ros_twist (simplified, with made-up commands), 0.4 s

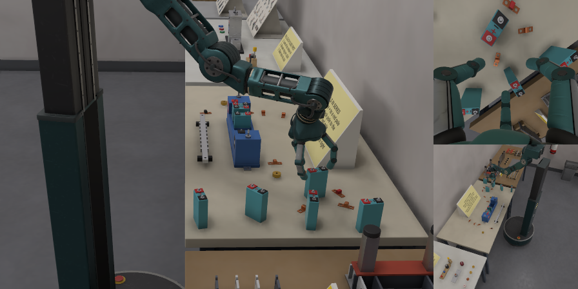R 577 -47 137, 21 1 -98, 56 -82 11, 79, tips 0 -48 153, 41 24 153, -41 24 153. Base. Camera 495 -1419 856, -12 89 -44, 99 15 3

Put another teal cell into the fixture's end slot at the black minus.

twist: {linear: {x: -0.010, y: -0.132, z: -0.013}, angular: {x: 0.11, y: 0.28, z: -1.65}}
gripper: {position: 0.079}
thumb: {thumb_x: 0.000, thumb_y: 0.000, thumb_z: 0.000}
index: {index_x: 0.000, index_y: 0.000, index_z: 0.000}
middle: {middle_x: 0.000, middle_y: 0.000, middle_z: 0.000}
cmd_vel: {linear: {x: 0.000, y: 0.000}, angular: {z: 0.000}}
